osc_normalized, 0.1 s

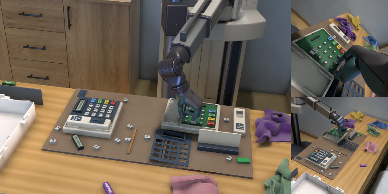R 630 -251 73, -3 -14 -99, 21 97 -14, 11, tips 15 27 122, 15 68 123, 6 36 87, -9 31 78, -18 32 70. Base. Camera 1940 -592 1025, -83 11 -54, 11 99 3

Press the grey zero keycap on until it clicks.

[0.000, 0.000, 0.000, 0.000, 0.000, 0.000, 0.77, 0.000, 0.000, 0.000, 0.000, 0.000, 0.000, 0.000, 0.000, 0.000, 0.000, 0.000, 0.000, 0.000, 0.000, 0.000, 0.000, 0.000, 0.000]
